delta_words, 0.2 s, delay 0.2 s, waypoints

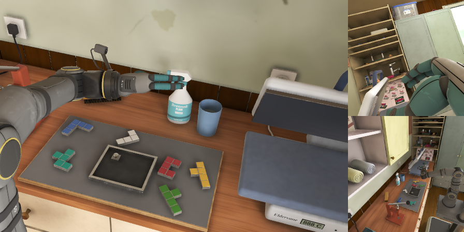R 25 407 635, 84 22 49, 54 -41 -73, 48, tips 13 10 105, 18 70 106, 3 72 105. Base. Camera 1656, 5 62 78, 100 -8 0

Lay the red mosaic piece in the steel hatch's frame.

R right 18 down 75 away 17 tipnear 26 ccw 8 tipright 2 close 5t500501500i500498500m500496500 B500501500
